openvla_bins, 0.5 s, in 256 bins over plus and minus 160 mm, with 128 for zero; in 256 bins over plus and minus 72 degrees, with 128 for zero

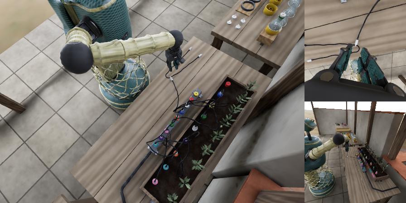R 125 -219 1134, 6 41 91, -93 35 -10, 26. Camera 1100, -5 -41 -91

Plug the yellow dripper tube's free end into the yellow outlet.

133 153 147 128 128 127 43
